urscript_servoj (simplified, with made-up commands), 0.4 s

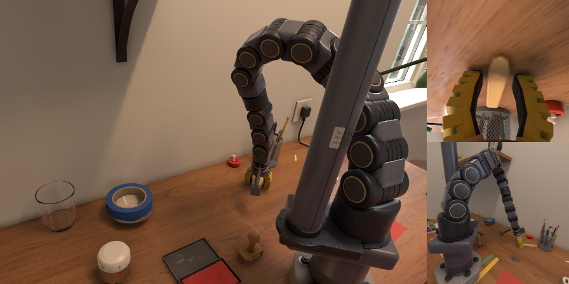R joints -36 18 -21 34 -6 -7 85, 307 169 18, 37 -5 -93, 14 99 0, 34. Camera -453 214 556, 87 11 -49, 18 -98 10
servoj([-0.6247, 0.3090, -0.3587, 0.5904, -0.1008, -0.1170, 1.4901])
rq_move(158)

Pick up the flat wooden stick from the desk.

servoj([-0.6177, 0.3152, -0.3635, 0.5883, -0.0922, -0.1219, 1.4920])
rq_move(232)
